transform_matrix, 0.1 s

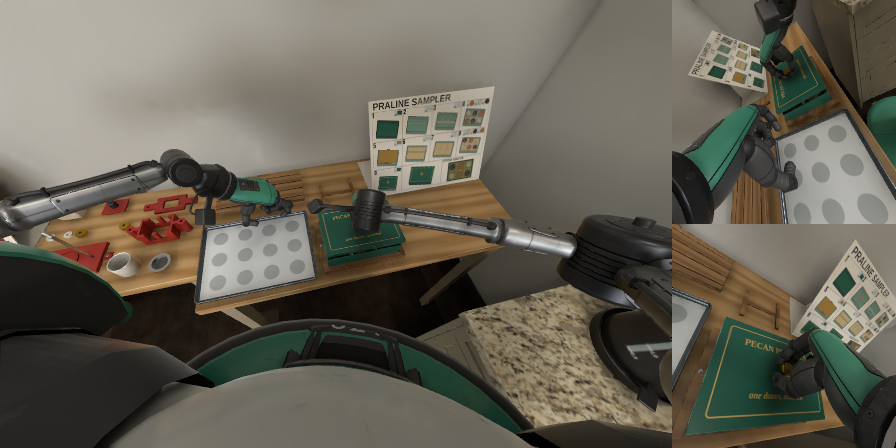R 425 -2 105, 2 -3 -100, 100 1 2, 13, tips 18 33 124, 21 61 126, 3 62 127, -10 40 66, -21 39 60. L 368 216 152, 0 1 -100, -51 86 1, 35, tips 15 -12 111, 15 -81 112, 6 -44 74, -10 -40 66, -21 -39 60. Base. Head 8 56. Camera 73 10 610, 55 8 -83, 14 -99 0
right matrix: -0.010 1.000 0.015 0.425 1.000 0.011 -0.028 -0.002 -0.028 0.015 -1.000 0.105; gripper: 0.013; thumb: 0.018 0.033 0.124; index: 0.021 0.061 0.126; middle: 0.003 0.062 0.127; ring: -0.010 0.040 0.066; little: -0.021 0.039 0.060
left matrix: -0.860 -0.510 -0.001 0.368 -0.510 0.860 0.007 0.216 -0.003 0.007 -1.000 0.152; gripper: 0.035; thumb: 0.015 -0.012 0.111; index: 0.015 -0.081 0.112; middle: 0.006 -0.044 0.074; ring: -0.010 -0.040 0.066; little: -0.021 -0.039 0.060
base: 0.000 0.000 0.000
head: 0.139 0.971

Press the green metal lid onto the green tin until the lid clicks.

right matrix: -0.011 1.000 0.017 0.425 1.000 0.011 -0.025 -0.003 -0.025 0.017 -1.000 0.105; gripper: 0.000; thumb: 0.016 0.045 0.120; index: 0.021 0.058 0.125; middle: 0.004 0.054 0.124; ring: -0.011 0.040 0.066
left index: 0.016 -0.082 0.111
